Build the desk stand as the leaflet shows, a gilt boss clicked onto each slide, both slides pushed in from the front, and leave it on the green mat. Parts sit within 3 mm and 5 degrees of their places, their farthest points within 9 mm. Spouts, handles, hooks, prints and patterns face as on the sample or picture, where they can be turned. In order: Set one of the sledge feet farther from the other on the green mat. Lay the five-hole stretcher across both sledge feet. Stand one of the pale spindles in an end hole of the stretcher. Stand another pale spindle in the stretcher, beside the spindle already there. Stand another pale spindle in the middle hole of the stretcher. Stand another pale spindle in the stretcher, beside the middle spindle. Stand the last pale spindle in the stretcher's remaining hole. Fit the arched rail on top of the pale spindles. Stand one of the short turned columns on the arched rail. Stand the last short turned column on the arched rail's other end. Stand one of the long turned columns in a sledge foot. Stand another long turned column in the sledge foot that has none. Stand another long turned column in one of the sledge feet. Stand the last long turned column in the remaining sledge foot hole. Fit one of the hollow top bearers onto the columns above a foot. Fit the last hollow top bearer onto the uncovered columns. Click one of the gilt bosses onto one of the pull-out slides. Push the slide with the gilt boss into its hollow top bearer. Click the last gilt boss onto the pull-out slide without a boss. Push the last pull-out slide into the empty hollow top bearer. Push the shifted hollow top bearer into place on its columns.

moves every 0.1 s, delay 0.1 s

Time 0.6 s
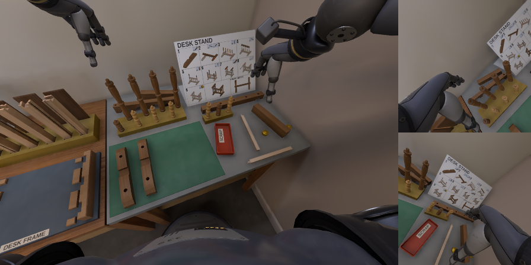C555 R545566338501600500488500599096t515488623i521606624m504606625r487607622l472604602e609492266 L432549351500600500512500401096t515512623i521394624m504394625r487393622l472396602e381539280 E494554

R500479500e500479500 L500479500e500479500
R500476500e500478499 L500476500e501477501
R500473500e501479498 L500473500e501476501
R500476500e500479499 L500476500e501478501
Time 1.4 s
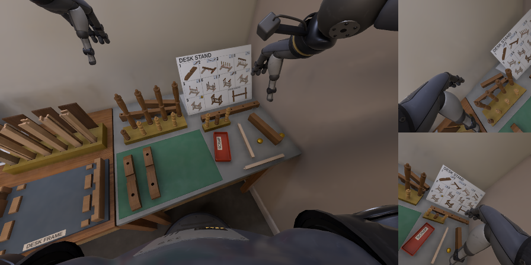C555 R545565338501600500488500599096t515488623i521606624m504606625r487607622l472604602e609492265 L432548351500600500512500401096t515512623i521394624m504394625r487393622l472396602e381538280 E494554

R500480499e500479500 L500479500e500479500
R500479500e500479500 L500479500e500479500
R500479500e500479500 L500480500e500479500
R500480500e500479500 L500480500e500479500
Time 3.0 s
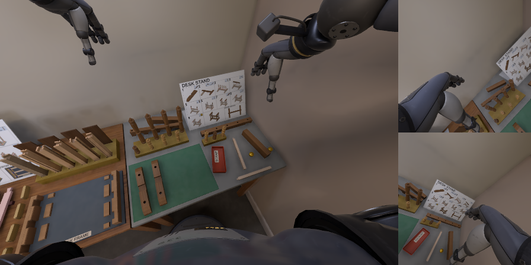C555 R545565338501600500488500599096t515488623i521606624m504606625r487607622l472604602e609492265 L432548351500600500512500401096t515512623i521394624m504394625r487393622l472396602e381539280 E494554

R500479500e500479500 L500480500e500479500
R500479500e500479500 L500479500e500479500
R500481500e500479501 L500480499e500480500
R500484500e500479502 L500484499e499481499
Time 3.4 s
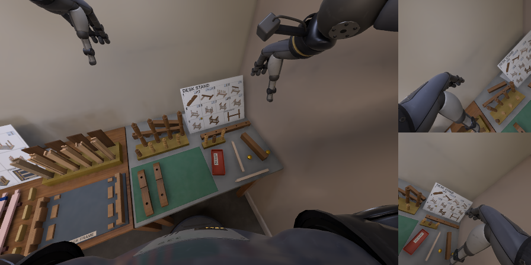C555 R545565338501600500488500599096t515488623i521606624m504606625r487607622l472604602e609492265 L432548351500600500512500401096t515512623i521394624m504394625r487393622l472396602e381539280 E494554

R500489500e500484502 L500489500e499486499
R500494500e500491501 L500494500e500492500
L500498500
hold
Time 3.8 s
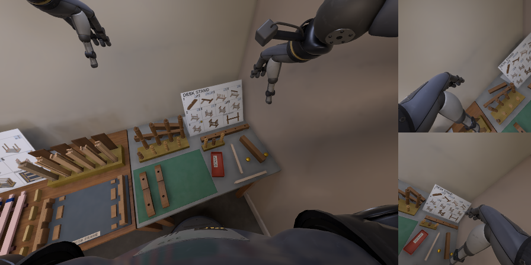C554 R545567338501600500488500599096t515488623i521606624m504606625r487607622l472604602e608492266 L432550351500600500512500401096t515512623i521394624m504394625r487393622l472396602e381540280 E494554

R500499500
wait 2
B500500501
B500500509
B500500521
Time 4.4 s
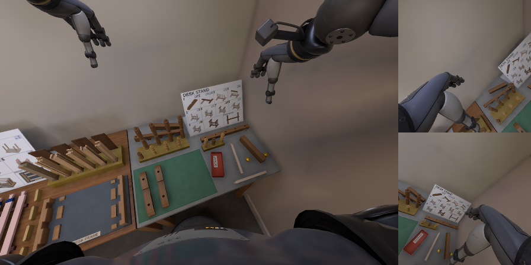C555 R545567338501600500488500599096t515488623i521606624m504606625r487607622l472604602e608492266 L432550351500600500512500401096t515512623i521394624m504394625r487393622l472396602e381540280 E494554

B500500535
R497499500 L497500499 B500500547
B500500558
L497500499 B500500566
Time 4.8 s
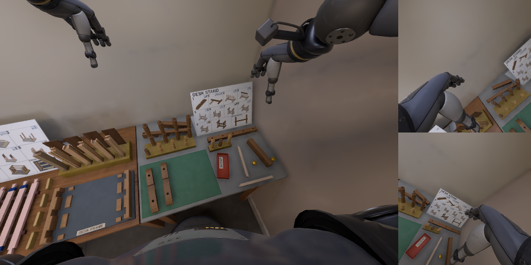C555 R545567338500600500488500599096t515488623i521606624m504606625r487607622l472604602e608492266 L432550351500600500512500401096t515512623i521394624m504394625r487393622l472396602e380539280 E494554

L498499499 B500500572
B500500576
R500500499 L500499499 B500500578
B500500577
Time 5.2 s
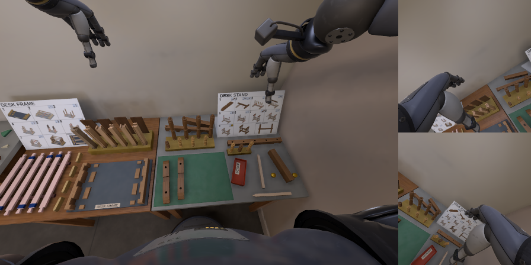C555 R545567338501600500488500599096t515488623i521606624m504606625r487607622l472604602e608492266 L431550351500600500512500401096t515512623i521394624m504394625r487393622l472396602e380539280 E494554

B500500574
B500500568
B500500560
B500500551
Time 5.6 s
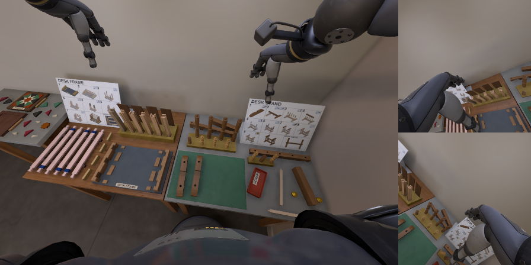C555 R545567338501600500488500599096t515488623i521606624m504606625r487607622l472604602e608492266 L431550351500600500512500401096t515512623i521394624m504394625r487393622l472396602e381540280 E494554

B500500540
L503499500 B500500528
R502499500 B500500514
R503500500 L503500501
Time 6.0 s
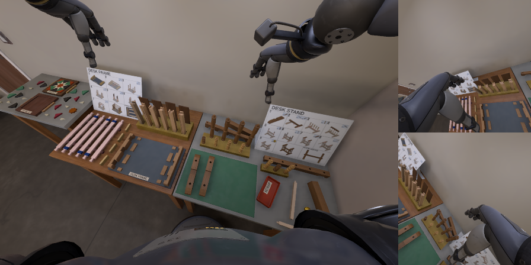C555 R545567338501600500488500599096t515488623i521606624m504606625r487607622l472604602e608492266 L431550351500600500512500401096t515512623i521394624m504394625r487393622l472396602e381540280 E494554

hold
hold
hold
hold
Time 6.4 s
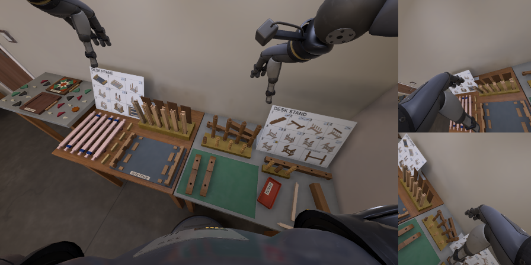C555 R545567338501600500488500599096t515488623i521606624m504606625r487607622l472604602e608492266 L432550351500600500512500401096t515512623i521394624m504394625r487393622l472396602e380539280 E494554

hold
E490502
E465507
E431514
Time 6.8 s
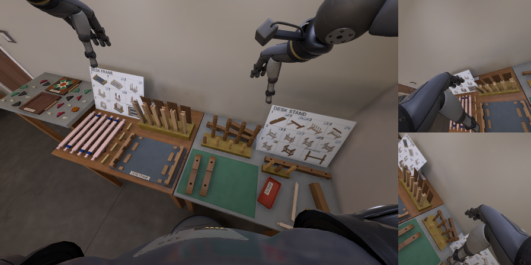C555 R545567338501600500488500599096t515488623i521606624m504606625r487607622l472604602e608492267 L431550351500600500512500401096t515512623i521394624m504394625r487393622l472396602e381539279 E493555

E403520
E391523
E400521
E427515
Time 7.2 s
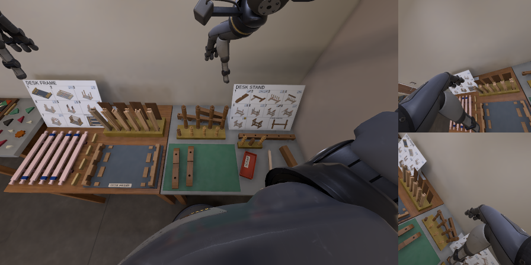C559 R506566348501600500455500589096t515488623i521606624m504606625r487607622l472604602e590491301 L395548322500600500545500411096t515512623i521394624m504394625r487393622l472396602e371538237 E474559

hold
hold
hold
hold
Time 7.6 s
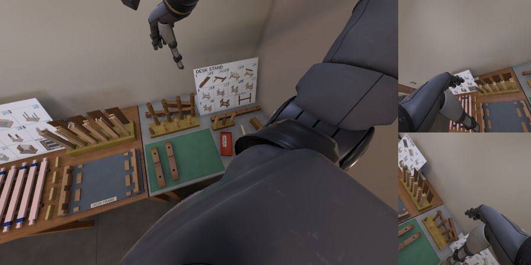C562 R477565346500600501435500576096t515488623i521606624m504606625r487607622l472604602e570490322 L376547294500600500565500424096t515512623i521394624m504394625r487393622l472396602e374537206 E460561

hold
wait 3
R502499503500501501500
R504499506500502502500
R507498510500504503500
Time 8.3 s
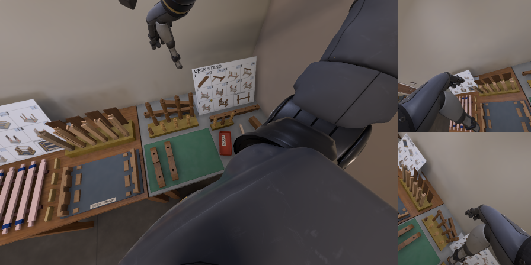C562 R477565346500600501435500576096t515488623i521606624m504606625r487607622l472604602e570490323 L376547293500600500566500425096t515512623i521394624m504394625r487393622l472396602e374537205 E459562

R511497514500505503500e514511503
R513497518499507504500e519516505
R516499521499508506500
R519501523499509507500
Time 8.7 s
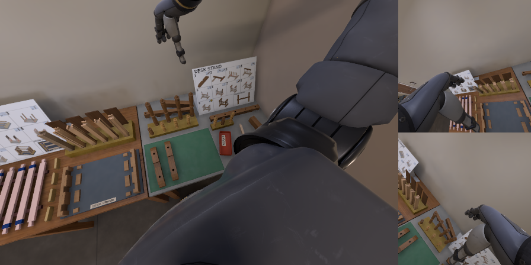C562 R481563352495600500440497580096t515488623i521606624m504606625r487607622l472604602e576495324 L376547293500600500566500425096t515512623i521394624m504394625r487393622l472396602e374537205 E459562

R521502525498510507500e525526505
R522505526497511507500e526532507
R523510526497511508500e525537506
R522514525496512508500e524541506
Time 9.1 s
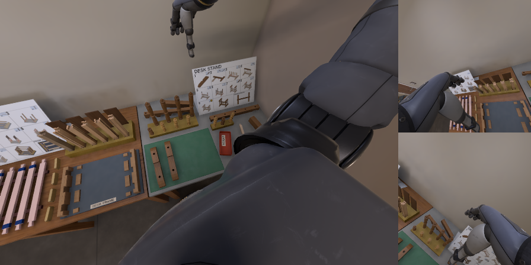C562 R488565363484599498453494588096t515488623i521606624m504606625r487607622l472604602e587506326 L376547293500600500566500425096t515512623i521394624m504394625r487393622l472396602e374537205 E459562

R521519523495512508500e522545506
R519524521494511508500e519549506
R515529518493511509500e515553506
R509534515493510508500e509555507
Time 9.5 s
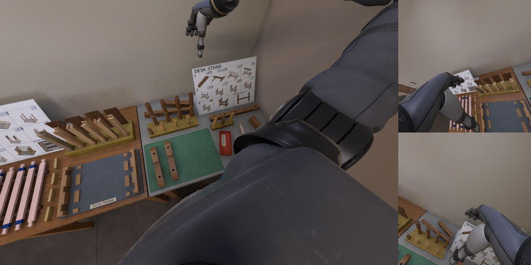C562 R497572373471596495470496595096t515488623i521606624m504606625r487607622l472604602e596526328 L376547293500600500566500425096t515512623i521394624m504394625r487393622l472396602e374537205 E459562

R502538510492509508500e504558507
R495541506491508507500e497561508
R488541502492505506500e490563507
R484542499495501501500
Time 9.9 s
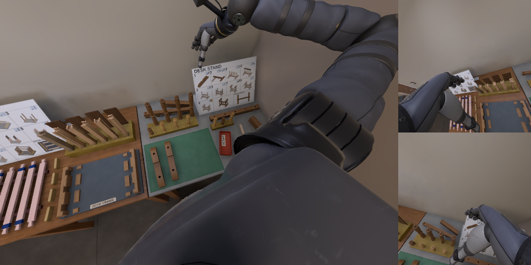C562 R498588377459590488483505598096t515488623i521606624m504606625r487607622l472604602e598550331 L376547293500600500566500425096t515512623i521394624m504394625r487393622l472396602e373537205 E459562

R482542497499497496500
R476537494502492493500e470553507
R470534491503490492500e464551507
R464530487503489491500e458546507
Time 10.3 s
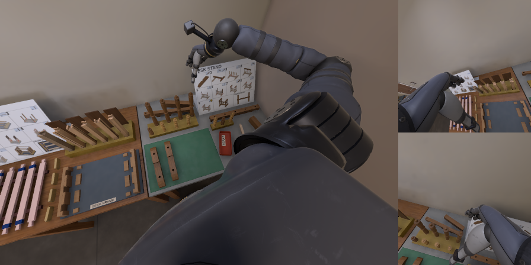C562 R490605376462591483480509597096t515488623i521606624m504606625r487607622l472604602e589575334 L376547293500600500566500425096t515512623i521394624m504394625r487393622l472396602e374537205 E459562

R461525484504488491500e455539506
R458519481505488492500e453533505
R457514478505487492500e452528504
R458508477506487492500e452523503
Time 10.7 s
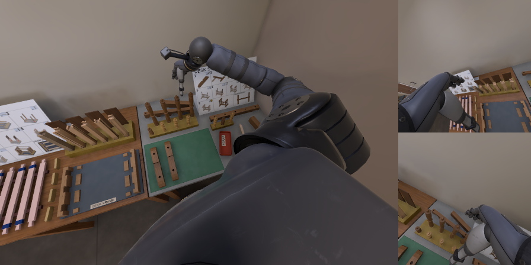C562 R475617370477596483464508593096t515488623i521606624m504606625r487607622l472604602e570592336 L376548293500600500566500425096t515512623i521394624m504394625r487393622l472396602e374537205 E459562

R459504477506488493500e453518501
R462500477506489494500e456513500
R465497478507489495500e459509499
R468495479507490495500e462506499
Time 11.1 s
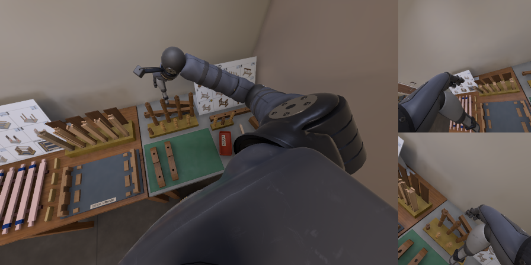C562 R458619360490599488449505586096t515488623i521606624m504606625r487607622l472604602e550600337 L376547293500600500566500425096t515512623i521394624m504394625r487393622l472396602e374537205 E459562

R472494481506491495500e466504498
R477493483505493496500e471502498
R482494486505494497500e478501498
R486495489504495498500e483501498
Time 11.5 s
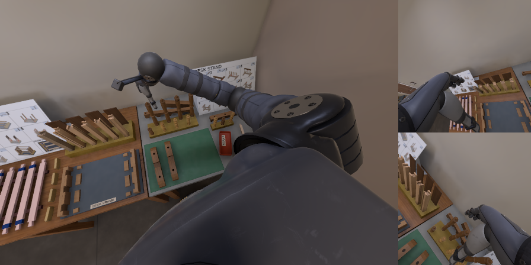C562 R446616352498600496438502579096t515488623i521606624m504606625r487607622l472604602e535602336 L376547293500600500566500425096t515512623i521394624m504394625r487393622l472396602e374537205 E459562

R491496492502497499500
R496498496
R499499498500499500500
R500500500
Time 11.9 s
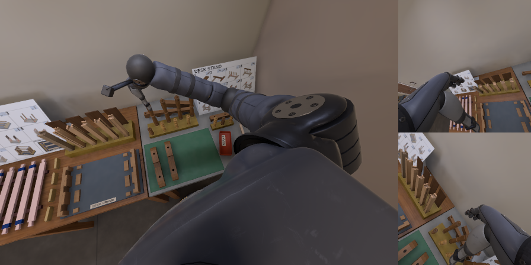C562 R442615349500600500435500576096t515488623i521606624m504606625r487607622l472604602e530602336 L376547293500600500566500425096t515512623i521394624m504394625r487393622l472396602e374537205 E459562

hold
hold
hold
Rr500498500
Ri501500500m501500500r500475500l501490505
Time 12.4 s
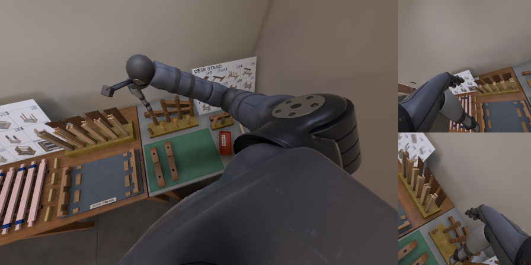C562 R442615349500600500434500575096t515488623i521606624m504606625r487607622l472604602e530602336 L376547293500600500566500425096t515512623i521394624m504394625r487393622l472396602e374537205 E459562

Ri502500500m502500500r501445484l504460505
Ri502500500r502442458l507438483
Rr502464447l506450456
Rl503478457
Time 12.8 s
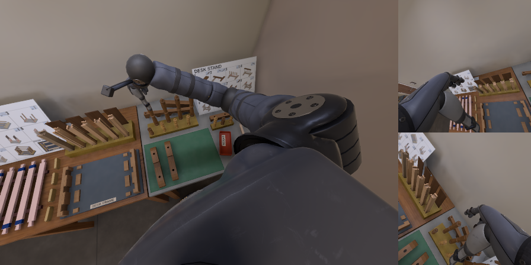C562 R442615349500600500434500575096t515488623i523605624m506606625r489544592l478548597e530602336 L376547293500600500566500425096t515512623i521394624m504394625r487393622l472396602e374537205 E459562

Rl500498478
Rr500500496l501500494
R500501499t500505501i500492501m500495500l500501496
R502505497500498500500t500512501i500485501m500488500
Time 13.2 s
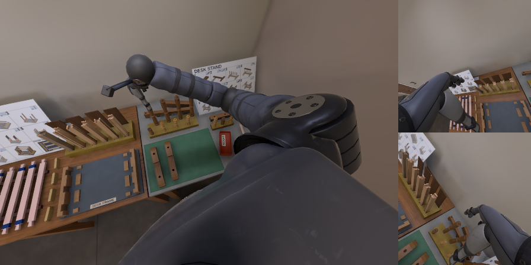C562 R442615349500600500434500575096t515488623i523605624m506606625r490540566l479538563e530602336 L376547293500600500566500425096t515512623i521394624m504394625r487393622l472396602e374537205 E459562

R504512493500494500500t500512501i501486500m500488500
R507523488500489500500t500513500i501489500m500488500
R509532483500485501500t500512500i500488500m500488500
R510538481500483501500t500513500i500489500m500488500
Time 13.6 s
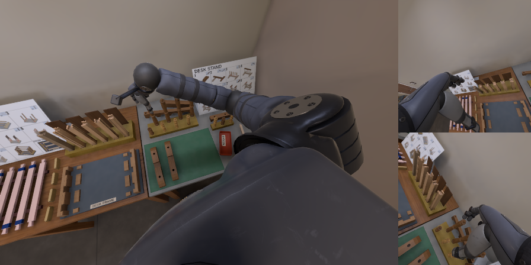C562 R444622345501600500426500567070t515504624i524587625m506591625r490540566l478540560e535604335 L376547293500600500566500425096t515512623i521394624m504394625r487393622l472396602e374537205 E459562

R511540480500482501500t500511500i500495500m501489500
R511540479500482501500t500504500i500497500m501495500
R511540479500481500500t500503500m500496500
R511540479500481500500t500502500i500497500l501500499
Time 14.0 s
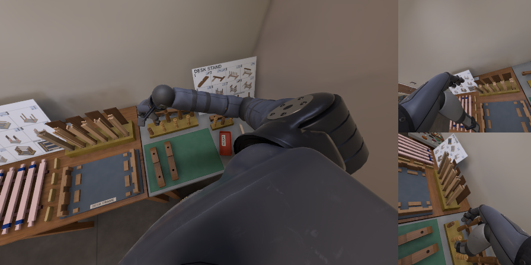C562 R448639336499600501411499545049t515515624i524579625m507579625r490540566l478540560e547608331 L376547293500600500566500425096t515512623i521394624m504394625r487393622l472396602e374537205 E459562

R511540480500482501500t500511499i499493500m500494499r500500498l501500498
R511540480500482501500t500503500i500498500m500498500r501500500l500500499
R511540480500482501500t500498500i500502500m500501500r500500501
R510540480500482501500r500500501
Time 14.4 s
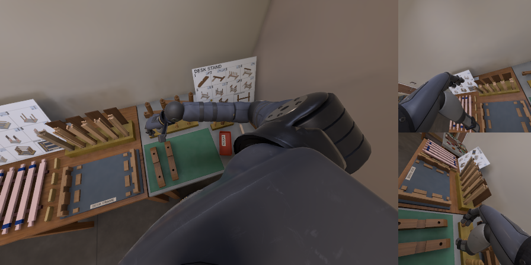C562 R452656328499600501402499519039t515521624i523574625m506575625r490540565l478539559e556609328 L376547293500600500566500425096t515512623i521394624m504394625r487393622l472396602e374537205 E459562

R511540479500482500500
R511539479500481500500
R510539480500482501500
R510538482500483501500
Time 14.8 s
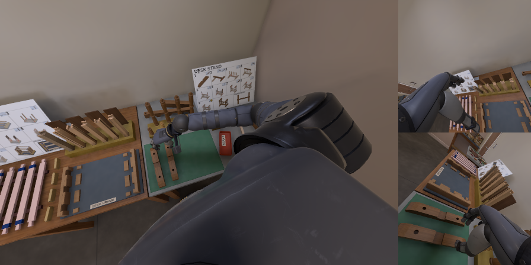C562 R457673319499600501400499491045t515517624i524577625m506577625r490540566l478539559e559609327 L376547293500600500566500425096t515512623i521394624m504394625r487393622l472396602e374537205 E459562

R509534483500484500500
R507524488500488500500
R504515492500493501500
R502507496
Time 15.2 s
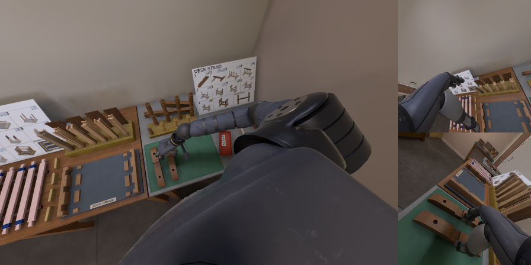C562 R460686313498600500404498471045t515516624i524577625m506577625r490540566l478539559e558609327 L376547293500600500566500425096t515512623i521394624m504394625r487393622l472396602e374537205 E459562

R501502499500499500500
hold
hold
R500500500
R500502500
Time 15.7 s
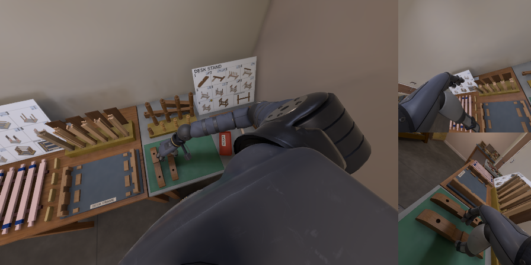C562 R461687312498600500405498470045t515516624i524577625m506577625r490540566l478539559e557609327 L376547293500600500566500425096t515512623i521394624m504394625r487393622l472396602e374537205 E459562

R500506500499500499500
R501511500
R501515501
R501517501
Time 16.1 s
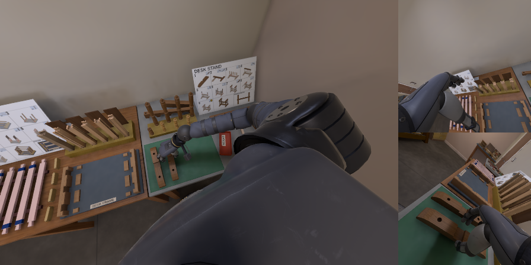C562 R461690312499600499405498470045t515516624i524577625m506577625r490540566l478539559e556610327 L376547293500600500566500425096t515512623i521394624m504394625r487393622l472396602e374537205 E459562

R500517500
R500513500
R501508500
R500503500
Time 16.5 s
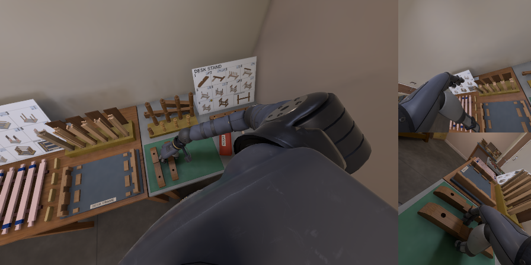C562 R461697312499600499405498469045t515516624i524577625m506577625r490540566l478539559e554612325 L376547293500600500566500425096t515512623i521394624m504394625r487393622l472396602e374537205 E459562

hold
hold
R500500500t500505500i500496500m500496500
Rt500506500i500495500m500495500
Ri500495500m500495500
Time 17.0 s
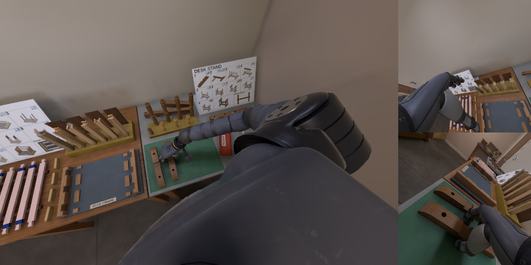C562 R461697312499600499405498470041t515519624i524575625m506575625r490540566l478539559e554612325 L376547293500600500566500425096t515512623i521394624m504394625r487393622l472396602e374537205 E459562

Rt500504500i500495500m500495500
Rt500504500i500495500m500495500
Ri500495500m500495500
Rt500499500i500499500m500499500
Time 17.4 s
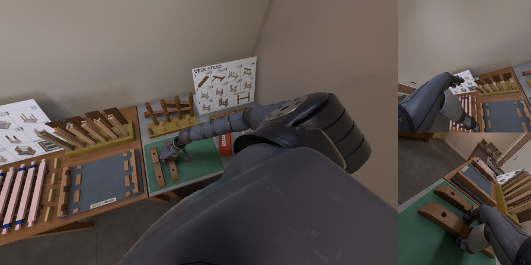C562 R461697312499600499405498470030t515523625i524569626m506569626r490540566l478539559e554612325 L376547293500600500566500425096t515512623i521394624m504394625r487393622l472396602e374537205 E459562

Rt500504499i500498499m500498499r500500499
Rt501509498i500497499m500497499r500500497l501500498
Rm500497499
Rt500509498i499496499m500496498r500500497l501501497
Rr500500497
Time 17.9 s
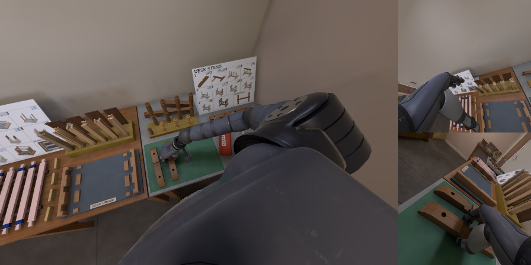C562 R461697312499600499405498470029t515524624i524568625m506569625r490540563l479540557e554612325 L376547293500600500566500425096t515512623i521394624m504394625r487393622l472396602e374537205 E459562

Rm500496499l501500498
Rr500500497l500500498
hold
R500499500t501508499r500501497l500500498
R500497500
R502494500r500501498l500501498
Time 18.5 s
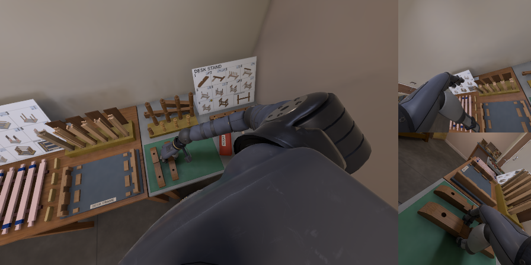C562 R461697312499600499405498470029t515524624i523568625m507569625r490540559l479540554e554612325 L376547293500600500566500425096t515512623i521394624m504394625r487393622l472396602e374537205 E459562

R508491503500499500500
R517489507
R529489512500499501500r500501499l500501499
R539491515500498501500e529476514
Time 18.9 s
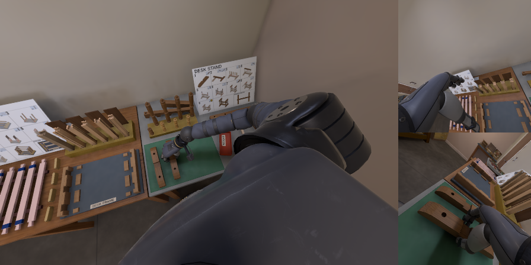C562 R465694314499600499405499469029t515524624i523568625m507568625r490541557l478541552e558609327 L376547293500600500566500425096t515512623i521394624m504394625r487393622l472396602e374537205 E459562

R545494517500498500500
R546496518500498500500r499501499
R548498517
R548500515500499500500
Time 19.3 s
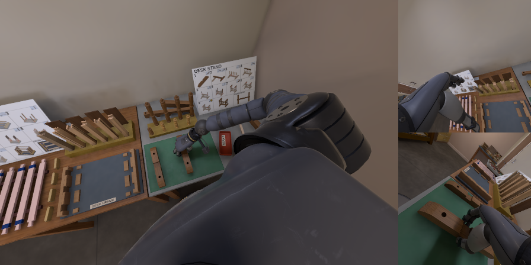C562 R482691321498600500406498466029t515524624i523568625m507568625r490542556l478542551e570599332 L376547293500600500566500425096t515512623i521394624m504394625r487393622l472396602e374537205 E459562

R548502514500499499500
R546503513
R539504511500499500500
R529506507
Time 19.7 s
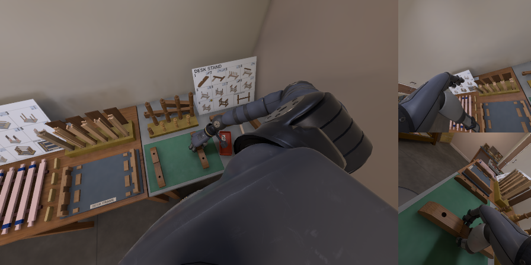C562 R502692327498600499406498465029t515524624i523568625m507568625r490543556l478542551e582590331 L376547293500600500566500425096t515512623i521394624m504394625r487393622l472396602e374537205 E459562

R517506503
R507504501
R501501500500500499500
hold
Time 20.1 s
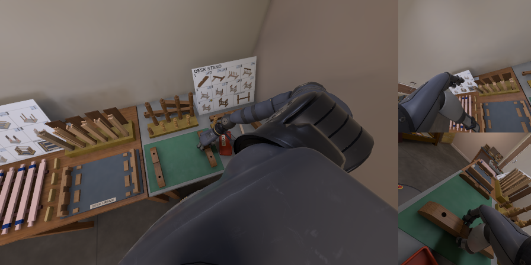C562 R511694329498600499407498464029t515524624i523568625m507568625r490543556l478542551e586589329 L376547293500600500566500425096t515512623i521394624m504394625r487393622l472396602e374537205 E459562

R500500500
hold
hold
hold
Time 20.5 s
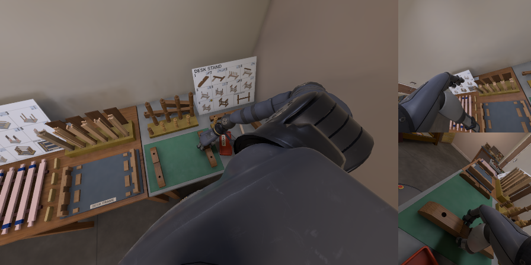C562 R511694329499600499407498464029t515524624i523568625m507568625r490543556l478542551e586589329 L376547293500600500566500425096t515512623i521394624m504394625r487393622l472396602e374537205 E459562

R499500500
R499502500
R499504500
R500506499500499499500
R500506499
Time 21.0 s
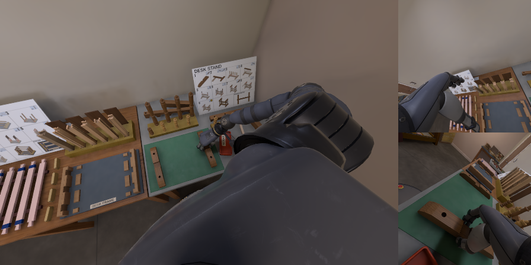C562 R511695329499600499407498464029t515524624i523568625m507568625r490543556l478542551e586590328 L376547293500600500566500425096t515512623i521394624m504394625r487393622l472396602e374537205 E459562

R500505499
hold
R500501500t500506499i500497500m500497499
Rt500502500i500499500m500499500
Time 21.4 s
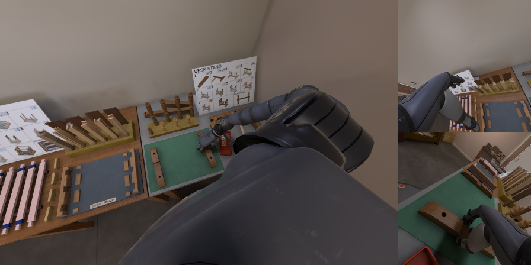C562 R511697329500600499407499463029t515524624i523568625m507568625r490543556l478542551e584592328 L376547293500600500566500425096t515512623i521394624m504394625r487393622l472396602e374537205 E459562

Rt500499500i500501500m500501500
Rt500498500i500502500m500502500
Rt500497500i500504500m500504500
R500501499t500496500i500505500m500505500
Rt500491500i500507500m500508500r500500503l501498503
Rt500490500i500506500r500499504l500499503
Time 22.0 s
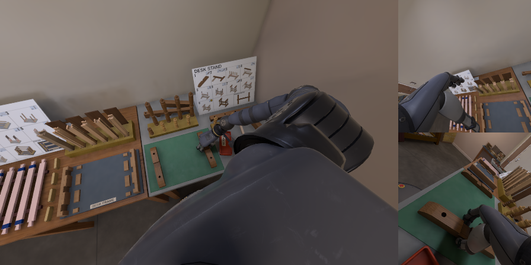C562 R510697329500600499407499463035t515522624i523573625m507573625r490543556l478542551e584592328 L376547293500600500566500425096t515512623i521394624m504394625r487393622l472396602e374537205 E459562

Rt500491500r500498507l500499504
Rt500494500r500500504
Rr500501504l501498504
Rr500500502
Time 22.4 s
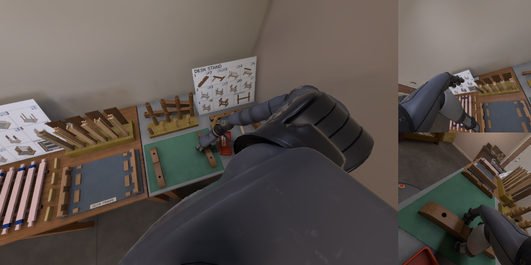C562 R510697329500600499407499463050t515513624i524578625m507579625r490541562l478541555e584592328 L376547293500600500566500425096t515512623i521394624m504394625r487393622l472396602e374537205 E459562

Rr500500502l501499503
Rt500498500r500499501
Rt500499500r500499501
Rr500499501
R500497500t500501500
R500492500
